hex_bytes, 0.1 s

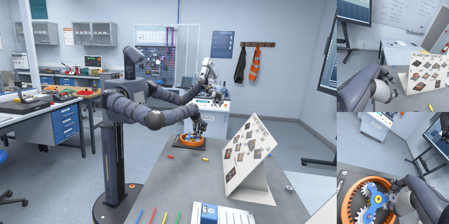R 206 498 1203, 0 100 0, 65 0 76, 17, tips 17 31 124, 24 60 125, 7 65 126, -10 43 56, -22 42 50. L 336 308 1273, -13 64 -76, -99 0 17, 4, tips 15 -33 124, 15 -61 125, 7 -44 74, -10 -41 66, -22 -39 60. Base. Camera 562, 1 28 96, 100 -3 0

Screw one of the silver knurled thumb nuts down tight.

8008008008097F2759D737FA79882080C82E80D80584781A8008008007FB7F380E800800800800800800F52800800800800800800800800800800800800800800800800800800
